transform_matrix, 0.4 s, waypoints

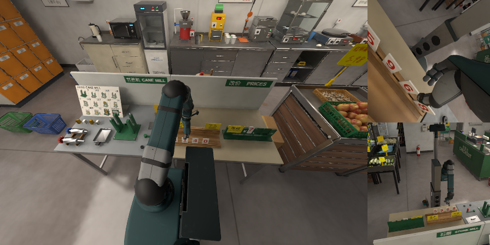R -27 -443 928, 21 -17 -96, -13 97 -20, 29, tips 15 25 124, 23 69 125, 6 69 125. Base. Head -86 50. Camera -55 96 1710, 4 -64 -77, -100 -7 0
matrix: -0.968 -0.134 0.210 -0.027 -0.172 0.970 -0.174 -0.443 -0.181 -0.204 -0.962 0.928; gripper: 0.029; thumb: 0.015 0.025 0.124; index: 0.023 0.069 0.125; middle: 0.006 0.069 0.125
base: 0.000 0.000 0.000
head: -1.502 0.874

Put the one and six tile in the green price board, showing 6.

matrix: -0.989 -0.009 0.149 -0.028 -0.009 1.000 -0.002 -0.444 -0.149 -0.003 -0.989 0.896; middle: 0.006 0.070 0.125
base: 0.000 0.000 0.001
